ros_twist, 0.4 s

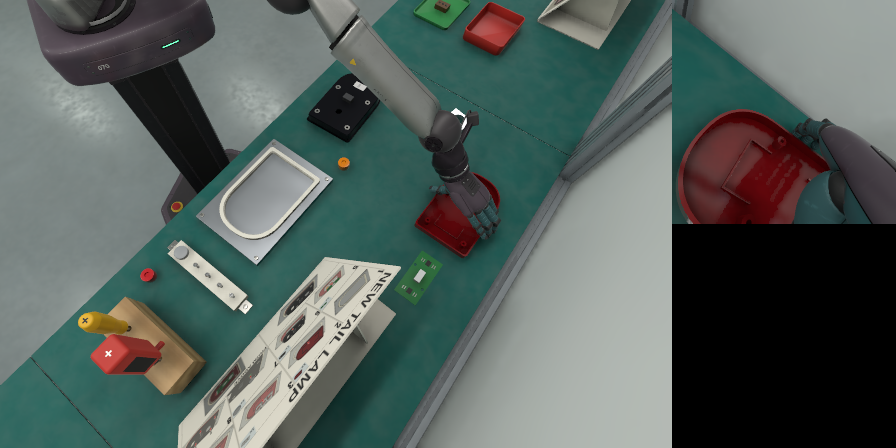R 601 512 11, 0 -1 -100, 91 41 0, 96, tips 15 -30 112, 21 122 114, 4 122 115, -13 123 112, -29 119 91. Base. Camera 773 98 753, -34 18 -92, 47 88 0

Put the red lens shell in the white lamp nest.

twist: {linear: {x: 0.000, y: 0.000, z: 0.000}, angular: {x: 0.00, y: 0.00, z: 0.00}}
gripper: {position: 0.096}
thumb: {thumb_x: 0.000, thumb_y: -0.001, thumb_z: -0.002}
index: {index_x: 0.000, index_y: -0.010, index_z: 0.004}
middle: {middle_x: 0.000, middle_y: -0.003, middle_z: 0.002}
ring: {ring_x: 0.000, ring_y: -0.008, ring_z: 0.004}
little: {little_x: -0.001, little_y: -0.011, little_z: 0.011}
cmd_vel: {linear: {x: 0.000, y: 0.000}, angular: {z: 0.000}}
